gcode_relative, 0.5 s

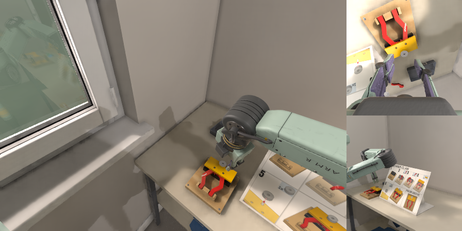R 595 32 133, 32 3 -95, 53 82 20, 50. Base. Camera 232 40 572, 68 36 -64, 47 -89 0

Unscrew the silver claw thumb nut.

G91 G1 X6.6 Y1.2 Z-10.8 A0.3 B5.9 C-3.6 S50.2
